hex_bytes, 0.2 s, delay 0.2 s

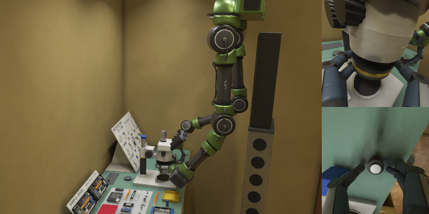R 113 786 1803, 0 100 0, 98 0 20, 48, tips 0 -33 146, 12 32 146, -12 32 147. L 43 708 1573, -53 16 83, 83 -10 55, 71, tips 0 46 145, 12 -53 146, -12 -32 145. Base. Camera 1591, 1 23 97, 100 -3 0

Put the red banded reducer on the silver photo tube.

8017FC8038008008009D48008008008008008008008008008008008008008008008E5800800800800800800800800800800800800
